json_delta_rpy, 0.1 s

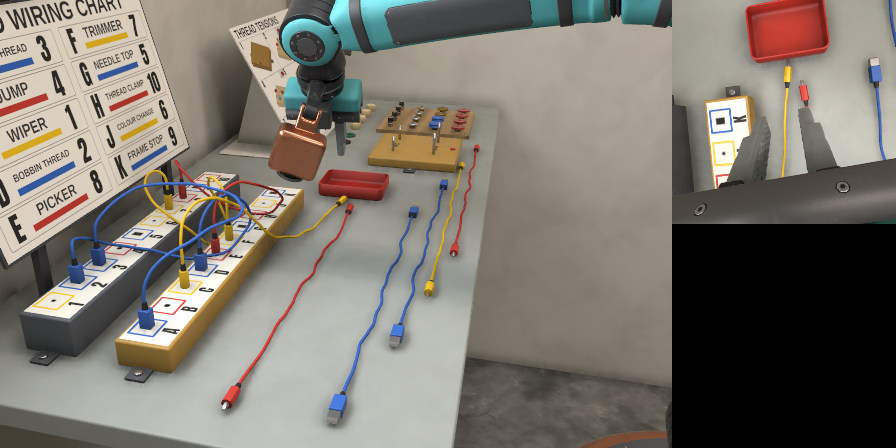R 680 -130 132, 6 -46 -89, -99 -14 0, 28. Base. Camera 359 843 455, 28 -87 -41, -95 -31 0

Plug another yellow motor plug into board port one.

{"arm": {"position": {"x": -0.1, "y": -0.7, "z": -0.4}, "rotation": {"roll": -0.2, "pitch": 0.0, "yaw": 0.0}}}
